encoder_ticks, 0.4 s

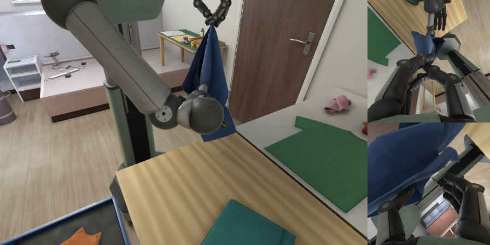R joints 80 9 -140 45 42 94 -68, 492 -16 273, -76 50 -41, 3 -61 -79, 62, tips 0 -40 145, 23 39 147, 0 39 146, -23 39 146. L joints 145 11 -129 108 -48 43 -133, 478 49 504, 0 0 -100, -75 -67 0, 0, tips 0 -3 140, 23 4 141, 0 -17 149, -23 4 142. Torso joints 923. Base. Camera 910 -364 594, -65 48 -59, 60 80 0
2956,2148,453,2557,2528,3122,1275,62,0,-40,145,23,39,147,0,39,146,-23,39,146,3696,2171,582,3282,1498,2534,532,0,0,-3,140,23,4,141,0,-17,149,-23,4,142,923,0,0,2048

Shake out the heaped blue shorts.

2955,2148,453,2557,2528,3122,1275,62,0,-40,145,23,39,147,0,39,146,-23,39,146,3696,2171,582,3282,1498,2535,532,0,0,-14,134,23,3,141,0,6,140,-23,4,142,923,0,0,2048
